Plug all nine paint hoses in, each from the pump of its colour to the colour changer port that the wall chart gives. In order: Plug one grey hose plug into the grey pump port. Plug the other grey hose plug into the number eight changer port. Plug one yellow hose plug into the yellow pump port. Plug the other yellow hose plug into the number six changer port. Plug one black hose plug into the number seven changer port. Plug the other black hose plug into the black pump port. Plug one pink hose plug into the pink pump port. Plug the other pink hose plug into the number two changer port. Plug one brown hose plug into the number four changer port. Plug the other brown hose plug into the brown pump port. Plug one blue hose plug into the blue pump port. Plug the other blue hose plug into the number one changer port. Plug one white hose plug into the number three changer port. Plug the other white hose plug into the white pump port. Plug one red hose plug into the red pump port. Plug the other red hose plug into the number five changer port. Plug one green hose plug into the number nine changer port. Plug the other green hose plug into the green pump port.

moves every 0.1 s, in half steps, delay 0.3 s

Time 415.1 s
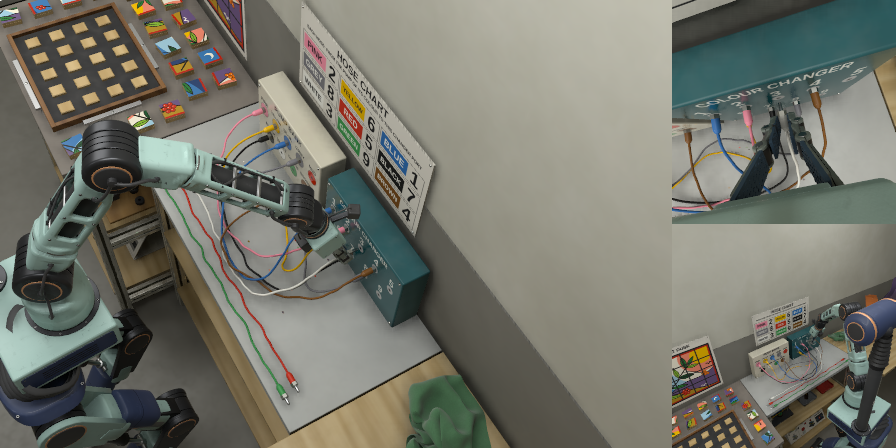C556 R523852467536591522551500414014e425741438

R508500506
R508500506
R510500506
R510500506500498500500
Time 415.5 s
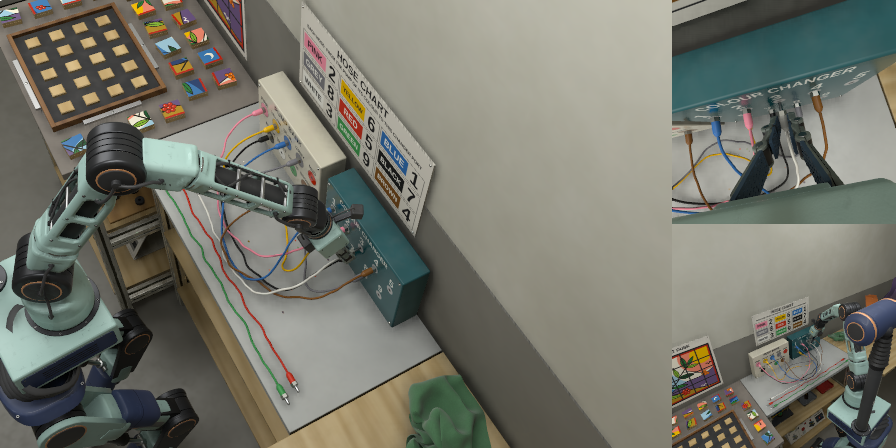C556 R525852468535591523552501415014e427742438

R512500507
R510500506
hold
hold
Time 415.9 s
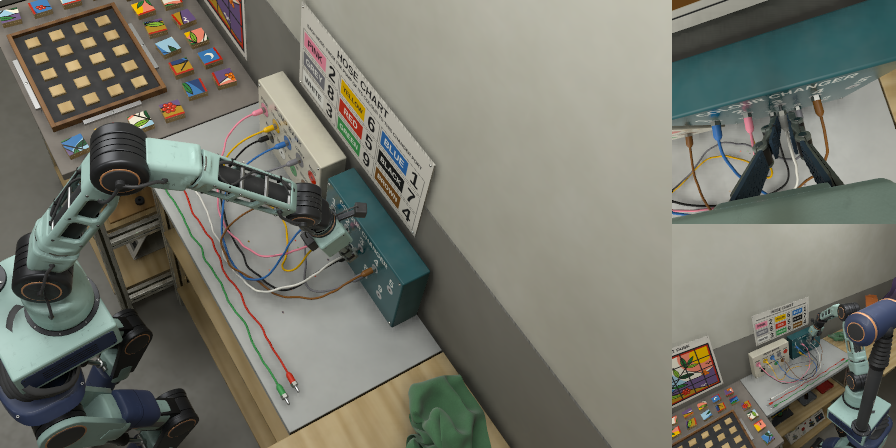C556 R526852468535591522552501415014e428743439

R510498506501500498500
R515498511502500496500
R522498514502500494500
R525496517503502493500
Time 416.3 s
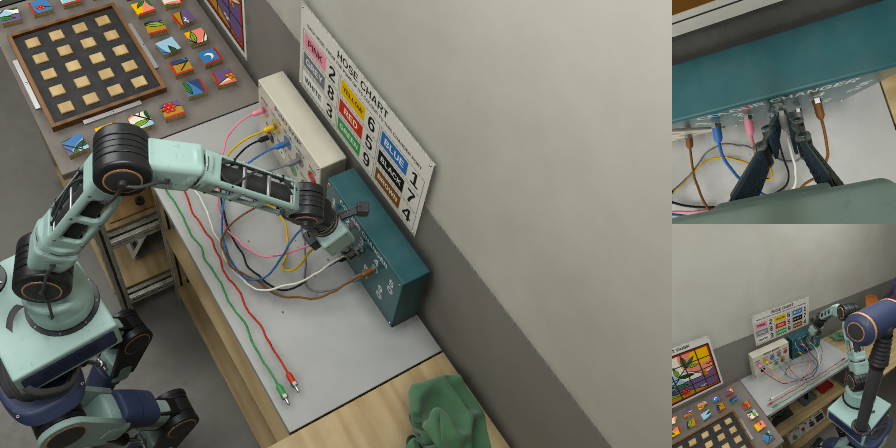C556 R527852469535591523553501415014e429744439

hold
R517496511502500494500
hold
hold
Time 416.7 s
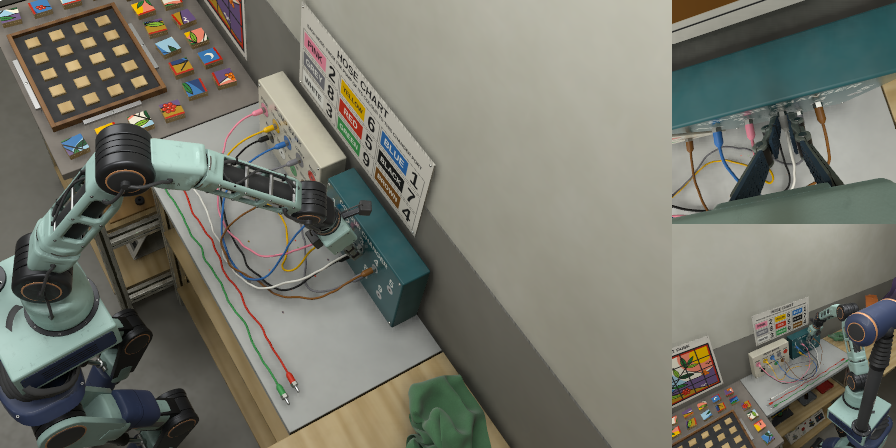C556 R529852470535591522552501414014e430744440

R507498505501498498500
R498500499500498500500
R496500498
hold
hold
